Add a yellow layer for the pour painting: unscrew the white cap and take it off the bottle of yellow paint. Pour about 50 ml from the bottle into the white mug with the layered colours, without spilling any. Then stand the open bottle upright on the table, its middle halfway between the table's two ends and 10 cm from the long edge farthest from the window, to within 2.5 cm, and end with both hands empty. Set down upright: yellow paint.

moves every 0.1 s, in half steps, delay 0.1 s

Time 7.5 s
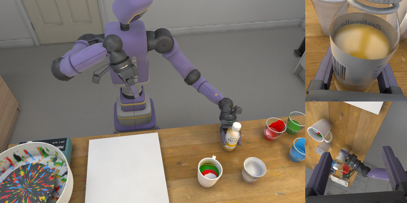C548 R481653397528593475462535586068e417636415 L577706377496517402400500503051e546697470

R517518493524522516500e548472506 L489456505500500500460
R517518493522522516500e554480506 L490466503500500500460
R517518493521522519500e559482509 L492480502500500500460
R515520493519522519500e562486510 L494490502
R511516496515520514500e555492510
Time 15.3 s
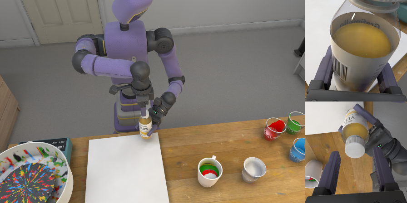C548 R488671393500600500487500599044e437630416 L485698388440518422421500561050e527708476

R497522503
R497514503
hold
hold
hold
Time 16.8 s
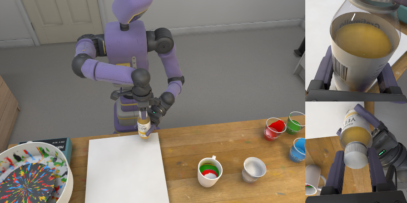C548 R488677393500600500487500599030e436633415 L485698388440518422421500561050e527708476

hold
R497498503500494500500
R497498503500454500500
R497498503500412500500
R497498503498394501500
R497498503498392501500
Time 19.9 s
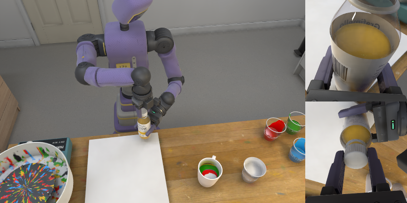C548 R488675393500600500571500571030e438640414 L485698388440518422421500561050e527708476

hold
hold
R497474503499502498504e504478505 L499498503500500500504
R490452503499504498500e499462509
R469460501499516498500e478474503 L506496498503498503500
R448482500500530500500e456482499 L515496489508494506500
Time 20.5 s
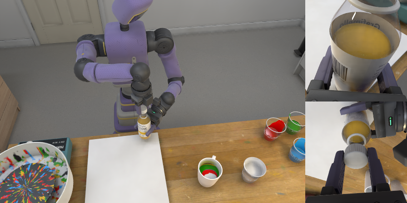C548 R488671393500600500571500571030e437635415 L485698388440518422421500561050e527708476

R436498497500536500500e442484501 L529494478514488510500
R434506498500538500500e441498500 L541492470519482515500
R432516498500536500500e439508500 L548492466524480516500
R430524499501536502500e438514503 L550492466524480516500
R428530497503536501500 L550494466524480518500
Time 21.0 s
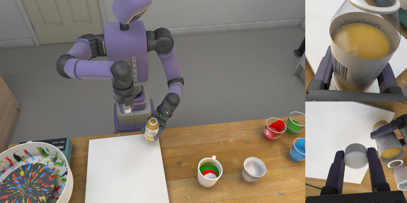C548 R472669392501600499590500544030e421633415 L494697381447524419415482550050e526708471

R426532498502536499500 L550496466524478518500
R426536498500538500500 L550498466526478517500
R425540496500538500500 L550500466526480517500
R424544497501536502500 L552502467524480518500
R424542497501536502500 L552502467524478516500
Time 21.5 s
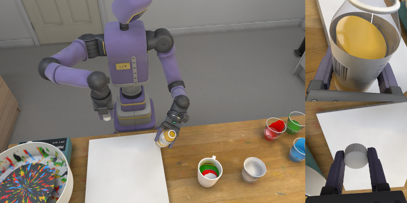C548 R451679391501600500600499509030e402639419 L508697371458536417413458526050e526705461

R424542497500536500500 L551502467526478515500
R424544497500536500500 L549502468524480516500
R426544498501536502500 L544502474521482514500
R428546497501536502500 L538502480518484511500
R434554498498536501500 L525500486511490509500
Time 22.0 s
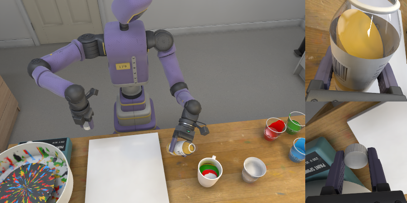C548 R430692389501600500597500475030e388646427 L521698361466549420419442498050e528699450

R447564498498536501500 L514498491506494505500
R466572500500534500500 L508498498503496501500
R482576502500530500500
R492568502498524501500
R501554502498518501500
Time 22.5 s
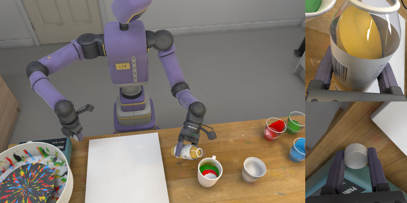C548 R418711388500600500583500445030e383653432 L525699358469553421422439490050e529696447

R501538504500512500500
R501522504500506500500
R501510502
hold
hold
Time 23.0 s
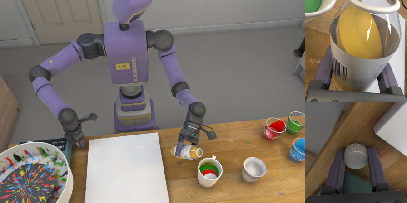C548 R418721388500600500577500437030e384657431 L525699358469553421421439490050e529696447

hold
hold
R503498503 L501496504
R505496503
R503496503500502500500
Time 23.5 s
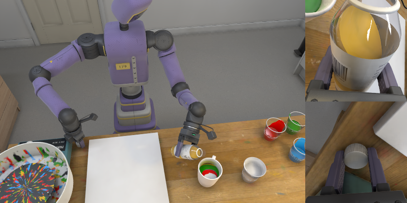C548 R418721388500600500577500437030e384657431 L525699358469553421421439490050e529696447

R501498502 L501498504
hold
hold
R501498504500500500513 L501496502505500503500
R501494504498500501500 L501494502508500506500
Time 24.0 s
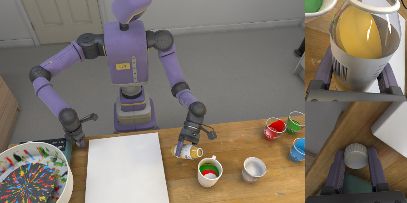C548 R418720388500600500577500436030e384657431 L525699358469553421421439490050e529696447

R501480502494500500500 L501494502509500510500
R499460498487500500500 L501490502508500512500e496488480
R498434494478500503500 L501490504511500513500
R499416490470500503500 L501490504511500515500
R500414485466500504500 L503490503514500517500
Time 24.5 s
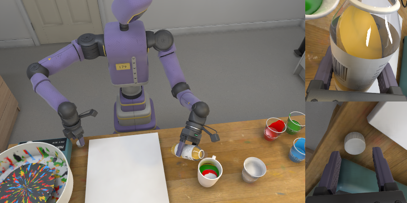C548 R418712387499599490577494436043e381654434 L525697358463557426428433484050e529693443

R498422482464500505500 L501488502514500517500
R497426478463500503500 L499488503514500519500
R497428476463500503500 L499488503515500521500
R497430478463500503500e494482508 L501486504518498524500
R497430478463500503500 L501482504521498527500
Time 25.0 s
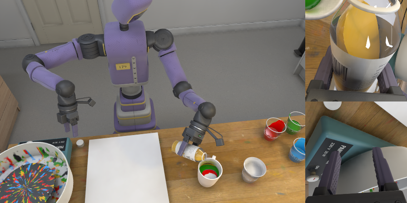C548 R417690382496590457577476441043e377649439 L525695358453559434440424475050e531688439

R500432479466500504500 L503480501521500527500
R498436482468500504500 L503478501521500527500
R498452486475500501500 L501476502520500525500
R500468492484500501500 L501478504517500520500
R499484498 L499486504510500512500
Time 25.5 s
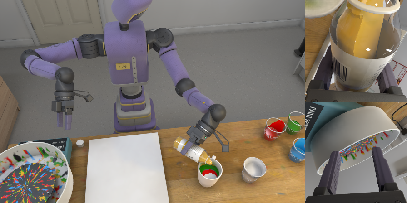C548 R417673376493573432578462451043e376646442 L526690357438557446461418458050e533678433

R501494502496500501500
hold
R501500502500500500500
hold
hold
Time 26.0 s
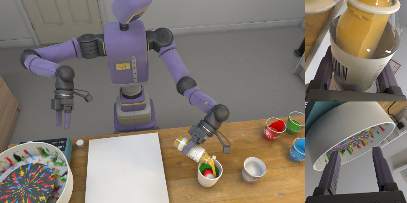C548 R417671375492570429579461452043e376646442 L526689357435557449465418454050e533675432

hold
R499498504 L500498506
hold
hold
hold
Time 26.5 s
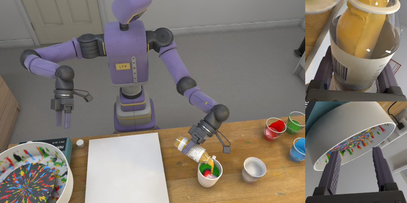C548 R417671375493570429579461452043e375646442 L526689358435557449465418454050e533676432

hold
hold
hold
hold
hold
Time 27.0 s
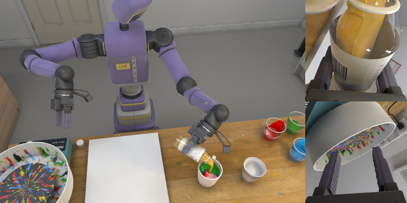C548 R417671375493570429579461452043e375646442 L526689358435557449465418454050e533676432

hold
L498500507497500499500
L498508507490500488500
L497514505481500479500
L495518506478500476500
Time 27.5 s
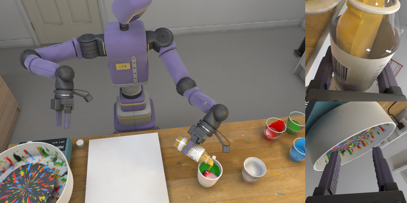C548 R417671375493570429579461452043e375646442 L526690358436557448464418455050e533678433

L496516508477500474500
L498514507478500471500e486532517
L499514504478500471500
L499512503476500472500
L499512503476500472500
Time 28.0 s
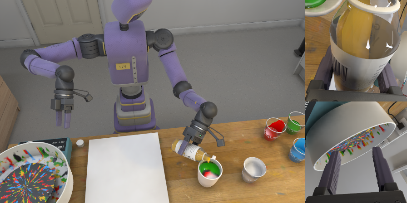C548 R417671375493571429579461452043e375646442 L525695358453559434441424474050e530689439

L497512505476500472500
L499510509479500473500
L506506519479500473500
L513504529478500471500
L521504542476500472500
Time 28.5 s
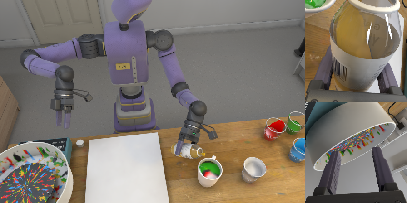C548 R416671375493571429579461452043e375646442 L525698359467555423424437488050e529697447

L529504547476498472500
L533504546478498471500
L535504544478498471500
L540502540478498471500e506514553
L545502536478498471500
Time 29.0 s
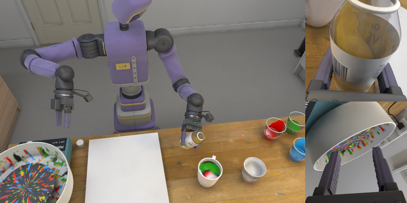C548 R417671375493570429579461452043e376646442 L533700372483542411408461499050e532704464

L547502531479498473500
L548502527479498473500
L545502524482498474500
L542504520483500478500
L536510516486500481500
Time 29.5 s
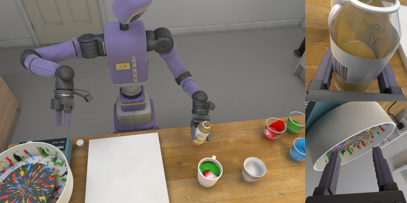C548 R417671375493570429579461452043e376646442 L546700379494526404401487503050e536704478

L529516514487498485500
L518524509493498490500
L508530506
L503524503499500498500
L499514503
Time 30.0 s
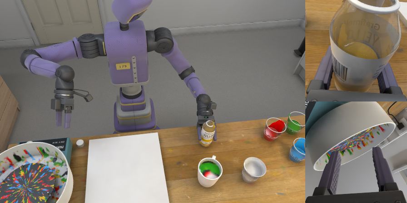C548 R417671375493570429579461452043e376646442 L553706382497517402400499503050e541702484

L499506503
hold
hold
hold
hold
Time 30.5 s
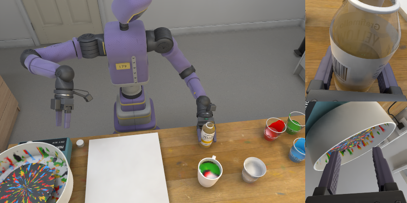C548 R417671375493570429579461452043e376646442 L553708382497517402400500503050e541701484

hold
hold
hold
hold
hold
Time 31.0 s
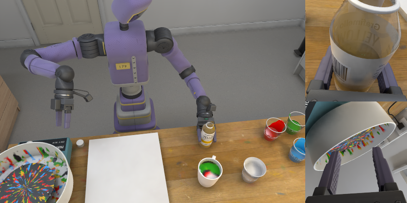C548 R417671375493570429579461452043e376646442 L553708382497517402400500503050e541701484

hold
hold
hold
hold
hold
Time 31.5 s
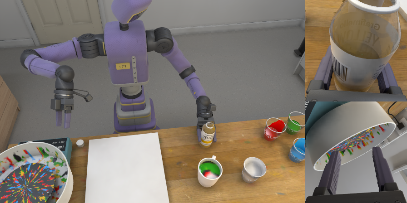C548 R417671375493570429579461452043e376646442 L553708382497517402400500503050e541701484

hold
L501498502
hold
hold
hold
